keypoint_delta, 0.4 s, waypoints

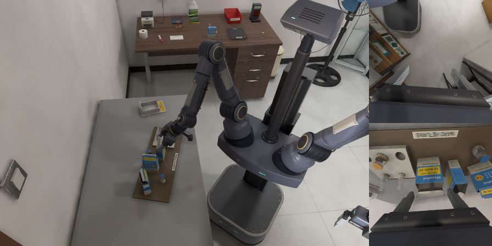R -126 976 773, -61 79 6, -9 0 -100, 86. L 565 842 279, 0 100 0, 81 0 -59, 110. Base. Camera 1930, 0 73 68, 100 0 0

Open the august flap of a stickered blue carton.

R496504499501500502499500502 L501500500499500500499500500 B500500500
